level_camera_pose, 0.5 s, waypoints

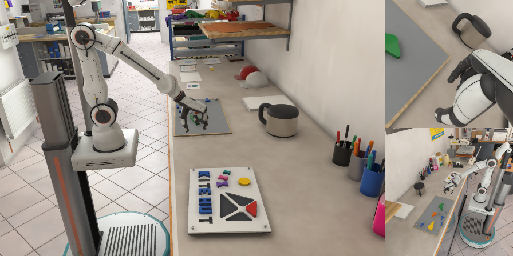R -8 688 1452, 1 100 -1, 97 0 24, 47, tips 22 20 177, 22 113 178, 9 62 106, -14 57 94, -30 56 84. Base. Camera 764, -2 43 90, 100 4 0
R498672613501600499597500524047t500500500i500500500m500500500r500500500l500500500 B500500500

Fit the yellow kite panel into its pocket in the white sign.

R496672658501600500594499533047
